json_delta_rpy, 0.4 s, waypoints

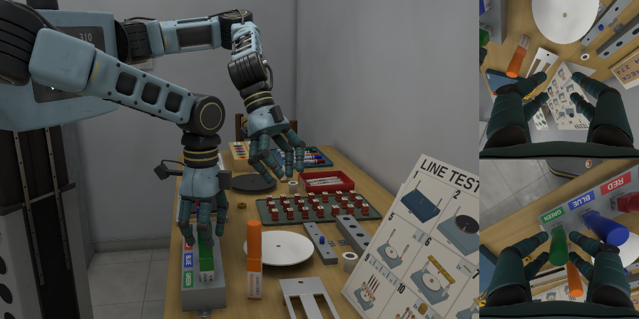R 464 -46 136, 0 0 -100, -18 98 0, 29, tips 18 -23 131, 19 22 131, -19 22 131, -19 -23 131. L 545 124 216, 46 -21 -86, 42 91 0, 36, tips 19 26 131, 19 -26 131, -19 -26 131, -19 26 131. Base. Camera 865 -627 487, -47 84 -29, 88 48 -2

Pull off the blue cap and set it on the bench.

{"right": {"position": {"x": -2.9, "y": -2.8, "z": 57.2}, "rotation": {"roll": 1.0, "pitch": -0.4, "yaw": -0.4}, "thumb": {"thumb_x": -0.2, "thumb_y": 0.5, "thumb_z": 0.1}, "index": {"index_x": 0.0, "index_y": 0.2, "index_z": -0.4}, "middle": {"middle_x": 0.0, "middle_y": 0.4, "middle_z": -0.1}, "ring": {"ring_x": 0.0, "ring_y": 0.2, "ring_z": 0.4}}, "left": {"position": {"x": 0.1, "y": 0.0, "z": 0.0}, "rotation": {"roll": 0.1, "pitch": 0.0, "yaw": 0.0}, "thumb": {"thumb_x": 0.0, "thumb_y": 0.1, "thumb_z": 0.0}, "index": {"index_x": 0.0, "index_y": -0.1, "index_z": -0.1}, "middle": {"middle_x": 0.0, "middle_y": 0.2, "middle_z": -0.2}, "ring": {"ring_x": 0.0, "ring_y": 0.3, "ring_z": -0.1}}}
